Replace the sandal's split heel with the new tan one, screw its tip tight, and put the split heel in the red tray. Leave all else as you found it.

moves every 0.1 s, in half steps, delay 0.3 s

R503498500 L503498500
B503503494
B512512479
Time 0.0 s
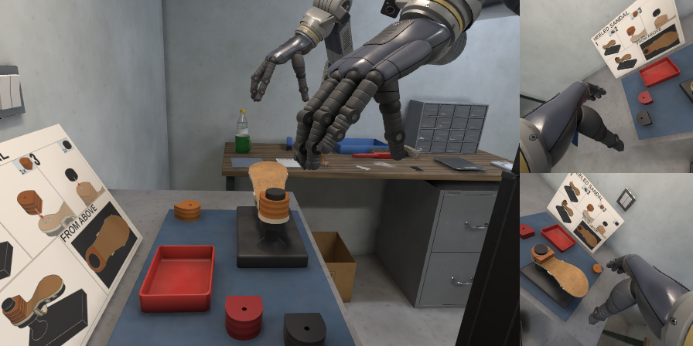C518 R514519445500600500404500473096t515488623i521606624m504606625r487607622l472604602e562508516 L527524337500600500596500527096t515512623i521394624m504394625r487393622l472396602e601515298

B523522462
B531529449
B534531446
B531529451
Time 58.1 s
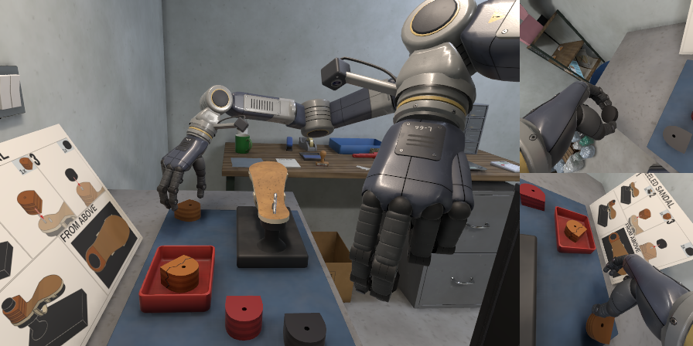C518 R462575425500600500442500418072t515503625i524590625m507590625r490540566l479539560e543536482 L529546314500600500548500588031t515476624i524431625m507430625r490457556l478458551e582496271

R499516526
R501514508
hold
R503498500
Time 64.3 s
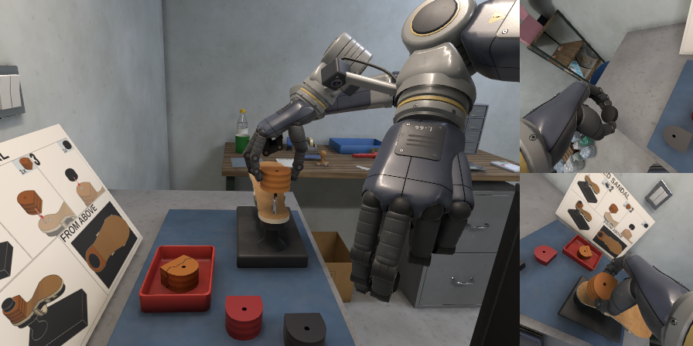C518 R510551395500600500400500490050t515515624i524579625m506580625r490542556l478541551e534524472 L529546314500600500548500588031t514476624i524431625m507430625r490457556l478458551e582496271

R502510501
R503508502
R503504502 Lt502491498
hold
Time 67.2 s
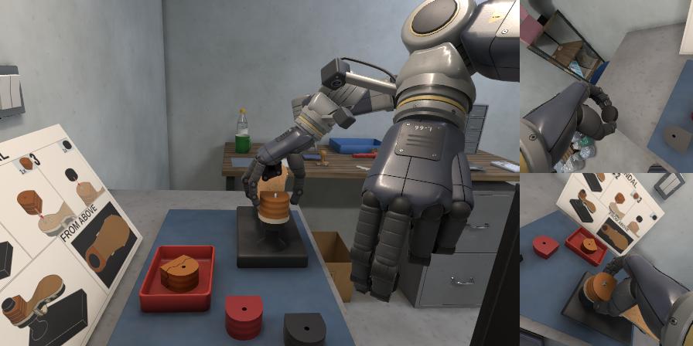C518 R510561395500600500400500491063t515508624i524586625m506586625r490542558l478541553e536529474 L529546314500600500548500588031t515476624i524431625m507430625r490457556l478458551e581496271

R511472561500486500500r500500502l500500502 L482502585500484500500e399482566
R513484585498482499500r500500502 L478502600500480500500e398460585
R517490598498480499500 L478502604500478500500t501489498m500505499e407454601
R518492599500480500500l501500501 L479504605500478500500t502488497i499506499e417464610
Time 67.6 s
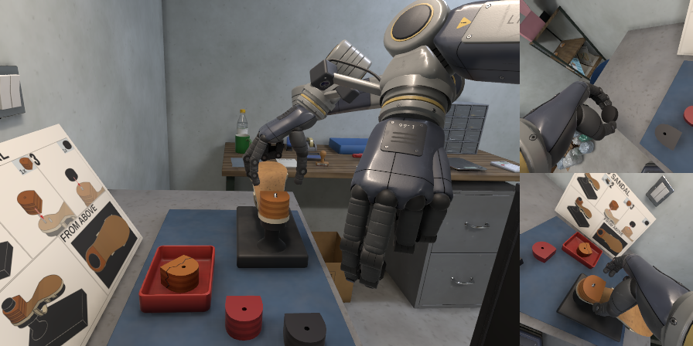C518 R511551400500600500401500487066t515506624i524587625m506587625r490540565l478540557e539525481 L527547324500600500542500591031t515476624i524431625m507430625r490457556l478458551e565495280

R518492596500480500500 L478504604500478500500t502486497i499507499m499506498e429474611
R518492596500478500500 L477504601500478500500e442482611
R516492595500478500500l500499501 L477504601502480501500e453488611
R516492595501480498500 L479506603502480501500t501487497e464492614
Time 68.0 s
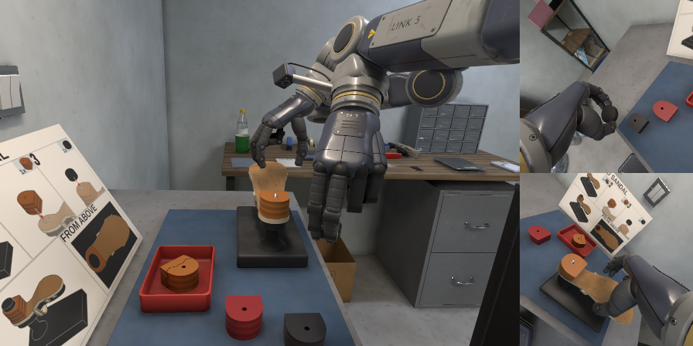C518 R514549421500600500404500473066t515506624i524587625m506587625r490540566l479540559e558530501 L521548347500600499526501597030t516476624i524430625m507431625r490457556l478458551e547486303

R516492595503480500500 L479506603502478501500e474494614
R515492589502480501500 L477504601502478501500e484498613
R515492579500482500500 L478504597503480500500e493500610
R511494557500486500500 L482504581501482498500e501502599
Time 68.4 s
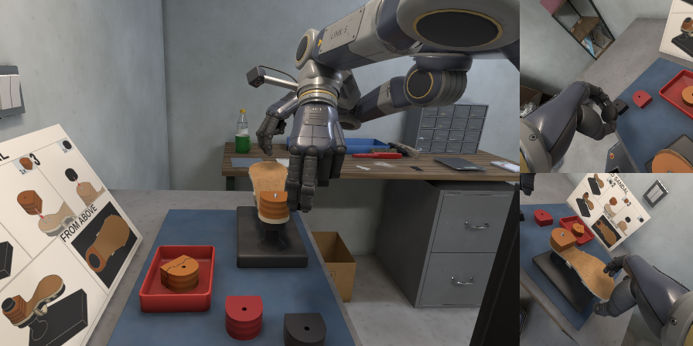C518 R518548442500600500409500458066t515506624i524587625m506587625r490540566l479539560e581536511 L516550369500600499510501600030t516476624i524430625m506431625r490457556l478458551e538484328

R507496535501492498500 L486506561502484501500e506502578
R504498515501496498500 L492514536502490501500t500487497m501506498e506502553
L497520518502494501500e506500533
L501512506e503500517
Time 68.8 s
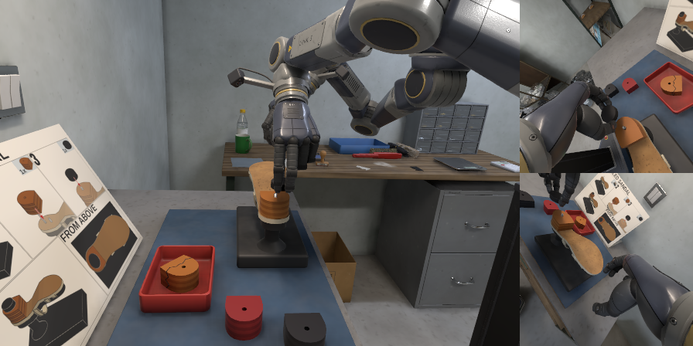C518 R520546457500600499415499448066t515506624i524587625m506587625r490540566l479539560e591539512 L512551388501600499496501600030t516476624i524430625m506431625r490457556l478458551e538484346

Le501500506
hold
L502500497
hold
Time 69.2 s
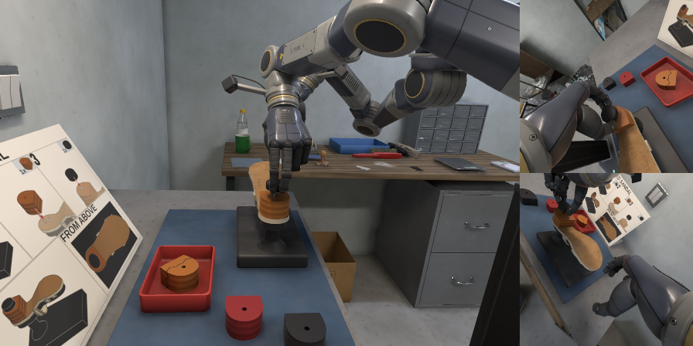C518 R520546459500600500416500446066t515506624i524587625m506587625r490540566l479539560e592539513 L510554394500600500490500599030t515476624i524430625m507431625r490457556l478458551e539484354

hold
R502498497 L501498496
R502498494 L502498494
hold
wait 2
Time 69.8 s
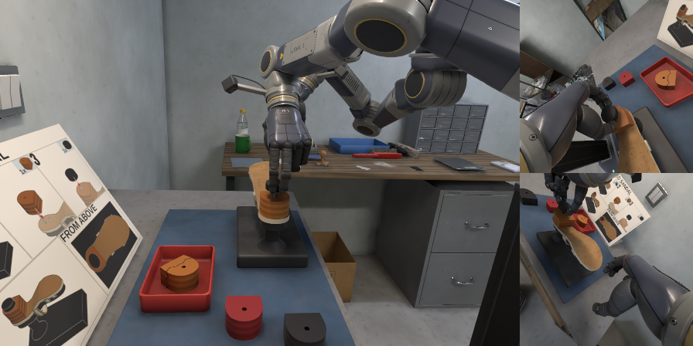C518 R520546459500600500416500447066t515506624i524587625m506587625r490540566l479539560e592539513 L510554394500600500490500600030t515476624i524430625m507431625r490457556l478458551e539484354

L503506500
L503512500
L503512500
L504508498
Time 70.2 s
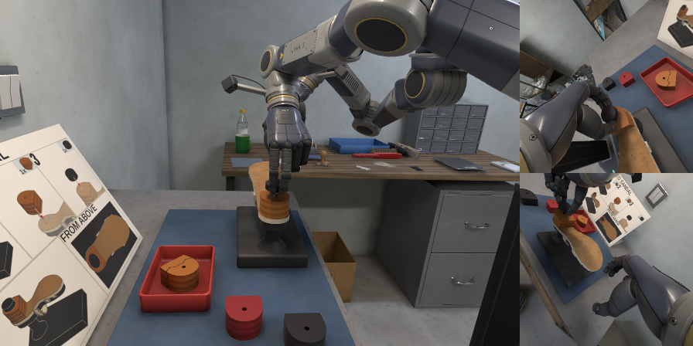C518 R520546459500600500416500446066t515506624i524587625m506587625r490540566l479539560e592538513 L510554393500600500490500600030t515476624i524430625m507431625r490457556l478458551e539484354

L502506497
L502506497
hold
hold
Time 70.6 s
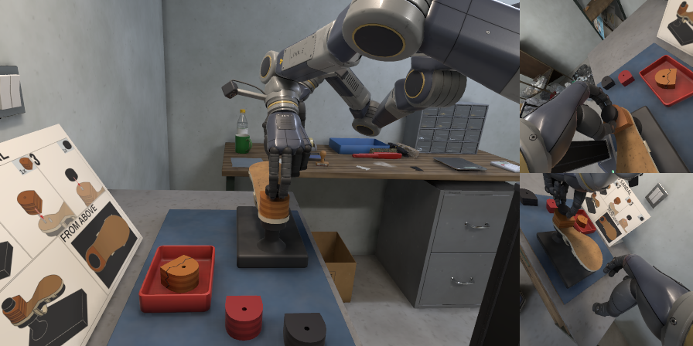C518 R520546459500600500416500446066t515506624i524587625m506587625r490540566l479539560e592538513 L510557393500600500490500600030t515476624i524430625m507431625r490457556l478458551e539485354

L501500498
Lt501491498i499505499m500504499
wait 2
L501500498502522501500
L502500497502548501500e504478488
L502500497500574500500t501489498i499506499
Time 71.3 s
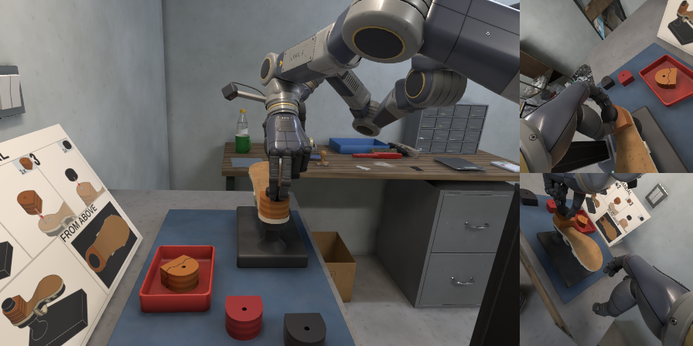C518 R520546459500600500416500446066t515506624i524587625m506587625r490540566l479539560e592538512 L510557393500600500490500600030t515477624i524431625m507431625r490457556l478458551e538486354

L501500496500594500500t501490498i499505499e509462460
L501500496500604500500t500491498i499504499m500503499e503476436
L502500494500606500500t500489498i499505499m500504499e496500416
L502500494501604498500t500487498e491528398
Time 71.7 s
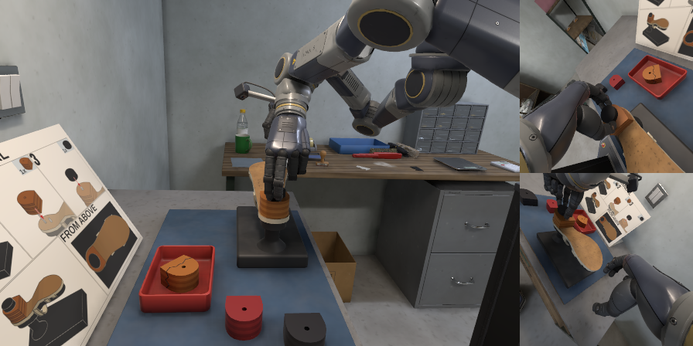C518 R520546459500600500416500446066t515506624i524587625m506587625r490540566l479539560e592538512 L510558393500600500532500595030t515476624i523431625m507431625r490457556l478458551e540479348

L501500496502604501500t500486497i500506499m500505499
L501500496502604501500e511532388
L502500494500604500500
L501500496500600500500
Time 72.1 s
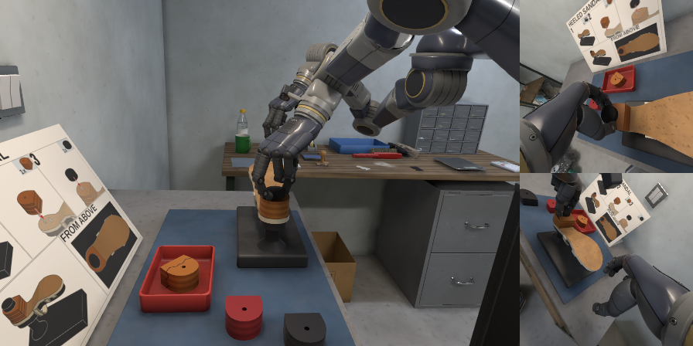C518 R520546459500600500416500446066t515506624i524587625m506587625r490540566l479539560e592538512 L510558393501600500586500551030t516477624i523431625m507431625r490457556l478458551e539481333

L501500496501596498500e533524411
L501502496501586498500
L501500496503576500500
L499500494503572500500
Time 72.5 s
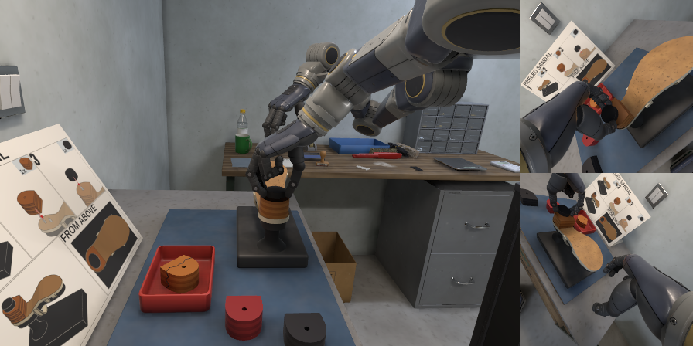C518 R520546459500600500416500446066t515506624i524587625m506587625r490540566l479539560e592539512 L510558393500600499594500466030t516476624i524431625m507431625r490457556l478458551e545487306

L498500496501570498500e506548475
L498500496501568498500e499548487
L500500497501570498500
Re497498500 L498500496500576497500e483564517
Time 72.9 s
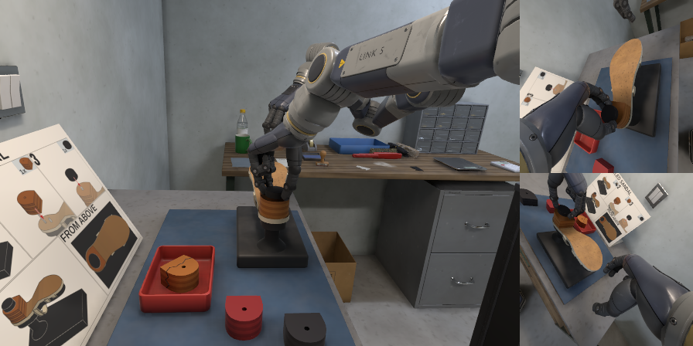C518 R520546459500600500416500447066t515506624i524587625m506587625r490540566l479539560e592539512 L510557393499600500559500420030t516476624i524431625m507431625r490457556l478458551e548496297

L500500497500586497500t498488497i499508498
L500500497498594499500e465544556
L500500497500600497500
L500500497500604497500e458510595
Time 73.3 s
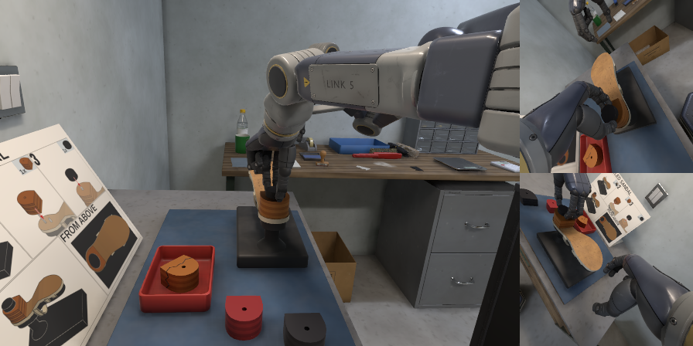C518 R520546459500600500416500446066t515506624i524587625m506587625r490540566l479539560e592538513 L510557393499600500515500401030t517476624i524430626m507431625r490457556l478458551e546505298

L500500497500606497500
L501500498498606499500e467490619
L501500498498606499500
L502500497498582499500
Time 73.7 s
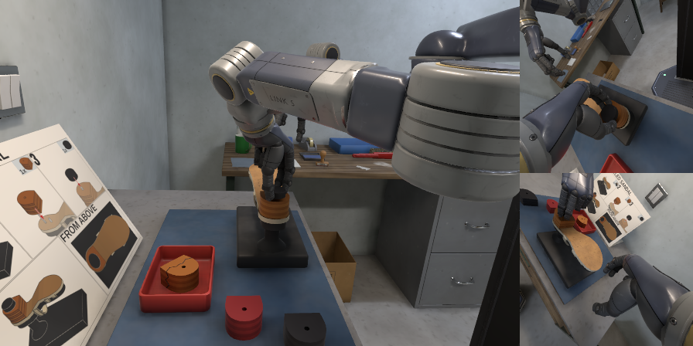C518 R520546459500600500416500447066t515506624i524587625m506587625r490540566l479539560e591538513 L510558393499600500436500423030t516475624i524430625m507430626r490457556l478458551e537512318

L502496497498540499500
L502494497
R502498497 L502492497
Lm499508497
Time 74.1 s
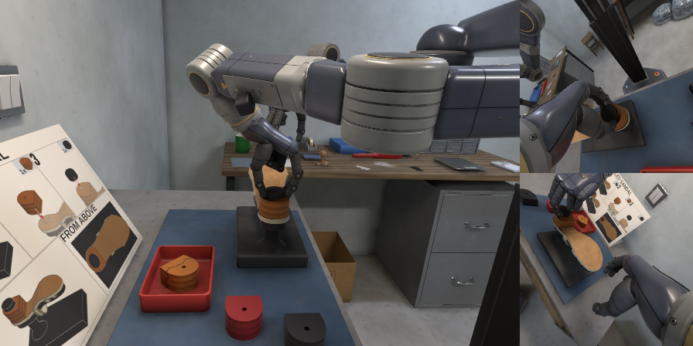C518 R520547459500600500416500447066t515506624i524587625m506587625r490540566l479539560e592538512 L510558393500600501402500479030t515475624i524430625m507430626r490457556l478458551e534510336

hold
hold
L502494497498498499500t500495499i499504499m500504499
Lt500499500i500499500m501500500
L504494498498496499500t500501500i500498500m500498500
